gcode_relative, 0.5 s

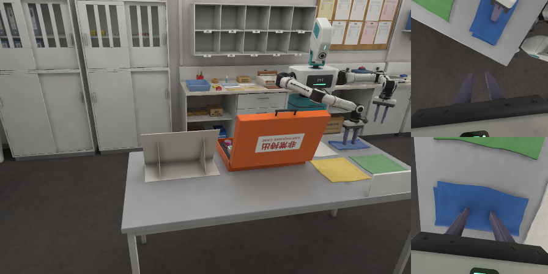R 384 155 19, 0 0 -100, 0 -100 0, 60. L 349 392 158, 0 0 -100, -82 -57 0, 34. Base. Camera 1871 -1205 823, -89 19 -41, 20 98 1

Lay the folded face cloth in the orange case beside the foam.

T1 G91 G1 X0.0 Y-0.8 Z-0.4 A0.0 B0.0 C0.0 S45.8
